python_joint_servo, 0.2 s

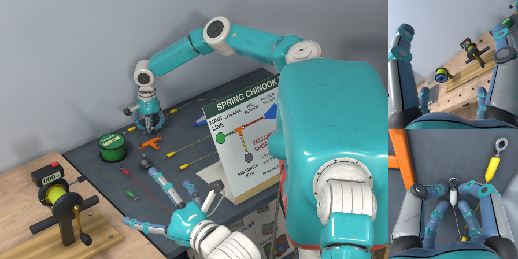R joints 70 62 -105 53 116 -57 87, 511 -534 12, 0 -1 -100, 2 -100 1, 27, tips 0 -20 123, 20 0 123, 0 20 123, -20 0 123. L joints 6 56 33 130 -75 56 -102, 394 322 431, 66 -75 -7, -74 -67 5, 126, tips 0 73 123, 73 0 123, 0 -73 123, -73 0 123. Torso joints 529. Base. Camera 278 1261 1258, 4 -82 -57, -100 -3 -3
right.servo_j([1.225, 1.085, -1.834, 0.931, 2.026, -0.998, 1.515])
right.gripper.move(0.027)
right.move_thumb(0.000, -0.020, 0.123)
right.move_index(0.020, 0.000, 0.123)
right.move_middle(0.000, 0.020, 0.123)
right.move_ring(-0.020, 0.000, 0.123)
left.servo_j([0.108, 0.982, 0.573, 2.265, -1.301, 0.977, -1.782])
left.gripper.move(0.126)
left.move_thumb(0.000, 0.073, 0.123)
left.move_index(0.073, 0.000, 0.123)
left.move_middle(0.000, -0.073, 0.123)
left.move_ring(-0.073, 0.000, 0.123)
torso.move(0.529)
base.move(0.000, 0.000, 0.000)

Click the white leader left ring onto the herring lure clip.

right.servo_j([1.222, 1.081, -1.833, 0.925, 2.027, -0.998, 1.513])
right.gripper.move(0.024)
right.move_thumb(0.000, -0.018, 0.123)
right.move_index(0.018, 0.000, 0.123)
right.move_middle(0.000, 0.018, 0.123)
right.move_ring(-0.018, 0.000, 0.123)
left.servo_j([0.109, 0.983, 0.572, 2.264, -1.302, 0.977, -1.782])
